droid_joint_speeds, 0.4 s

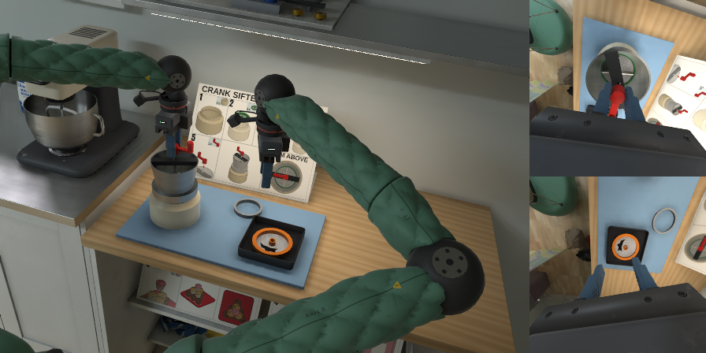R joints 144 67 -123 110 -66 100 125, 637 -449 253, 0 0 -100, 100 8 0, 50. L joints 128 3 -113 79 -49 80 -40, 756 -208 228, 0 0 -100, 97 -25 0, 23. Torso joints 491. Camera -309 -424 872, 84 -2 -55, 4 -100 9

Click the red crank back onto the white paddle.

[0.00, 0.00, 0.00, 0.00, 0.00, 0.00, 0.00, 0.55, 0.00, 0.00, 0.00, 0.01, 0.00, -0.01, 0.01, 1.00, 0.000]
